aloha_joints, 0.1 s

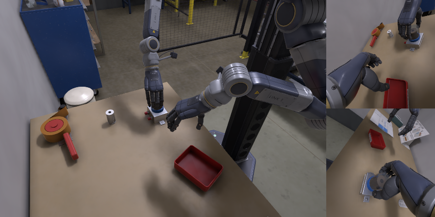R joints 19 91 -136 86 -34 14 116, 435 -16 880, -1 -1 -100, 16 99 -1, 61, tips 15 9 124, 21 84 126, 4 85 125, -12 85 122, -28 87 109. L joints 89 44 -92 116 53 -70 -9, 417 236 967, 0 0 -100, -87 50 0, 69, tips 15 -5 125, 21 -89 126, 4 -89 125, -12 -90 122, -27 -88 110. Torso joints 667. Base. Camera 648 656 1471, -25 -70 -67, -94 33 1
[1.554, 0.770, -1.601, 2.023, 0.917, -1.225, -0.159, 0.72, 0.015, -0.005, 0.125, 0.021, -0.089, 0.126, 0.004, -0.089, 0.125, -0.012, -0.090, 0.122, -0.027, -0.088, 0.110, 0.339, 1.585, -2.380, 1.498, -0.588, 0.237, 2.027, 0.63, 0.015, 0.009, 0.124, 0.021, 0.084, 0.126, 0.004, 0.085, 0.125, -0.012, 0.085, 0.122, -0.028, 0.087, 0.109, 0.667, 0.000, 0.000, 0.000]

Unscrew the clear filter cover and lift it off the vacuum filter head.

[1.552, 0.770, -1.600, 2.022, 0.916, -1.226, -0.158, 0.72, 0.015, -0.005, 0.125, 0.021, -0.089, 0.126, 0.004, -0.089, 0.125, -0.012, -0.090, 0.122, -0.027, -0.092, 0.108, 0.248, 1.674, -2.524, 1.598, -0.469, -0.037, 2.224, 0.64, 0.015, 0.008, 0.125, 0.021, 0.084, 0.126, 0.004, 0.085, 0.125, -0.012, 0.085, 0.122, -0.028, 0.087, 0.109, 0.667, 0.000, 0.000, 0.000]
